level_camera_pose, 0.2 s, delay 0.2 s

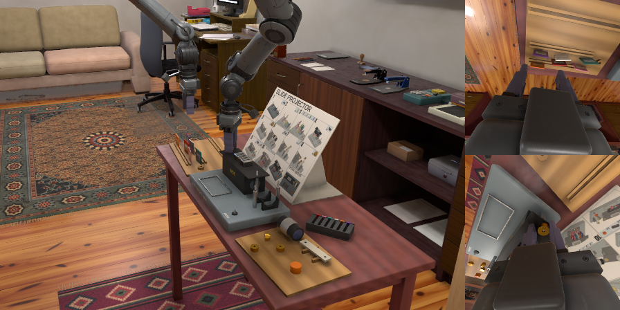R -2 597 1487, 0 100 0, 31 0 95, 28. L -168 547 1760, 0 100 0, 29 0 -96, 59. Base. Camera 718, 0 39 92, 100 -1 0
R500649622500600500531500595028 L458637690500600500529500404059 B500500500

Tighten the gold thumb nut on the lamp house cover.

R499649622501600500487500599000
